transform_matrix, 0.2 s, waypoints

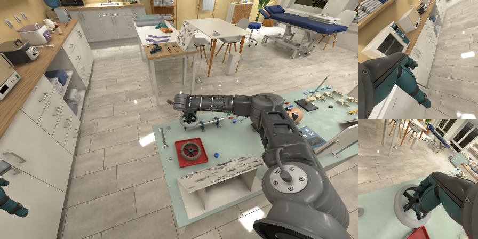R 457 -629 132, 0 0 -100, -13 -99 0, 20, tips 15 27 124, 24 61 125, 6 63 125, -10 43 56. L 600 60 390, 0 0 -100, -100 0 0, 96, tips 15 12 123, 21 -106 124, 4 -106 125, -13 -107 122. Head -60 47. Camera 200 -69 766, 35 -59 -73, -86 -51 0
right matrix: 0.992 -0.128 -0.004 0.457 -0.128 -0.992 -0.004 -0.629 -0.004 0.004 -1.000 0.132; gripper: 0.020; thumb: 0.015 0.027 0.124; index: 0.024 0.061 0.125; middle: 0.006 0.063 0.125; ring: -0.010 0.043 0.056
left matrix: 0.001 -1.000 -0.001 0.600 -1.000 -0.001 0.000 0.060 0.000 0.001 -1.000 0.390; gripper: 0.096; thumb: 0.015 0.012 0.123; index: 0.021 -0.106 0.124; middle: 0.004 -0.106 0.125; ring: -0.013 -0.107 0.122
head: -1.039 0.819

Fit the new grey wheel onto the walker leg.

right matrix: 0.992 -0.128 -0.004 0.457 -0.128 -0.992 -0.003 -0.628 -0.003 0.004 -1.000 0.127; gripper: 0.005; thumb: 0.018 0.047 0.118; index: 0.022 0.051 0.122; middle: 0.006 0.053 0.121; ring: -0.010 0.042 0.056
left matrix: 0.002 -1.000 -0.001 0.600 -1.000 -0.002 0.000 0.060 0.000 0.001 -1.000 0.391
head: -1.036 0.820
